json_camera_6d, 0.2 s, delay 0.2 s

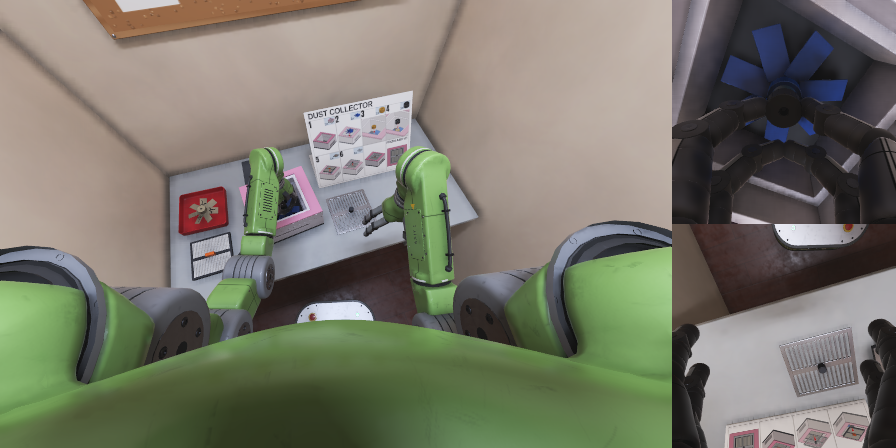R 160 6 647, 0 42 91, -100 4 -2, 126, tips 18 -74 147, 18 74 147, -18 74 147, -18 -74 147. L -192 -66 849, 0 41 91, 65 -70 31, 21, tips 19 18 147, 18 -19 146, -18 -5 142, -18 6 142. Base. Camera 1623, 0 -41 -91
{"right": {"position": [0.160, 0.006, 0.647], "rotation": [0.046, 0.909, -0.415, -0.999, 0.042, -0.019], "gripper": 0.126, "thumb": [0.018, -0.074, 0.147], "index": [0.018, 0.074, 0.147], "middle": [-0.018, 0.074, 0.147], "ring": [-0.018, -0.074, 0.147]}, "left": {"position": [-0.192, -0.066, 0.849], "rotation": [-0.762, -0.592, 0.263, 0.648, -0.695, 0.312], "gripper": 0.021, "thumb": [0.019, 0.018, 0.147], "index": [0.018, -0.019, 0.146], "middle": [-0.018, -0.005, 0.142], "ring": [-0.018, 0.006, 0.142]}, "base": [0.000, 0.000, 0.000]}

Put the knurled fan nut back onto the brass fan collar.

{"right": {"position": [0.160, 0.006, 0.647], "rotation": [0.046, 0.909, -0.413, -0.999, 0.042, -0.019], "gripper": 0.126, "thumb": [0.018, -0.074, 0.147], "index": [0.018, 0.074, 0.147], "middle": [-0.018, 0.074, 0.147], "ring": [-0.018, -0.074, 0.147]}, "left": {"position": [-0.207, -0.060, 0.847], "rotation": [0.039, -0.908, 0.417, 0.999, 0.034, -0.018], "gripper": 0.007, "thumb": [0.019, -0.002, 0.139], "index": [0.018, 0.009, 0.134], "middle": [-0.018, 0.008, 0.135], "ring": [-0.018, -0.007, 0.135]}, "base": [0.000, 0.000, 0.000]}
